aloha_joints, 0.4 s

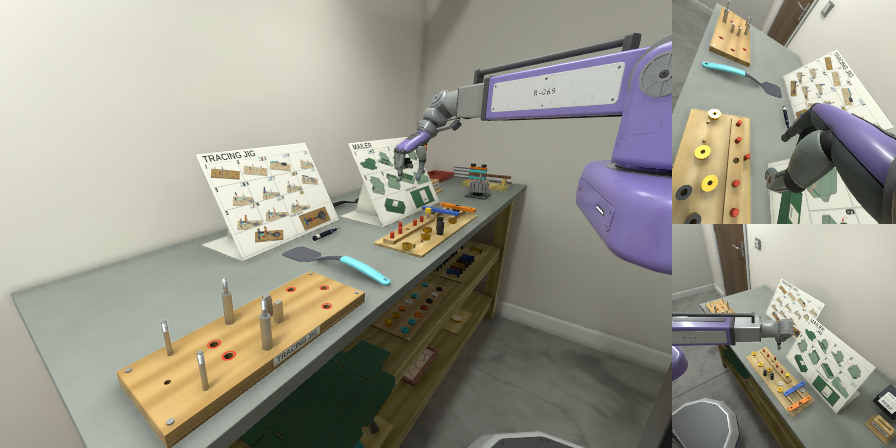R joints 43 88 79 37 -86 -89, 529 -292 179, 0 0 -100, 72 69 0, 26, tips 15 16 122, 15 76 123, 6 36 87, -9 31 79, -18 33 71. Torso joints 704. Base. Camera 282 664 358, 43 -84 -32, -89 -46 -1
[0.748, 1.528, 0.079, 0.645, -1.502, -1.553, 0.28, 0.015, 0.016, 0.122, 0.015, 0.076, 0.123, 0.006, 0.036, 0.087, -0.009, 0.031, 0.079, -0.018, 0.033, 0.071, 0.704, 0.000, 0.000, 0.000]

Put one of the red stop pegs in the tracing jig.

[0.683, 1.406, 0.137, 0.593, -1.669, -1.984, 0.13, 0.015, 0.025, 0.122, 0.015, 0.066, 0.123, 0.006, 0.036, 0.087, -0.008, 0.032, 0.078, -0.018, 0.033, 0.071, 0.704, 0.000, 0.000, 0.000]
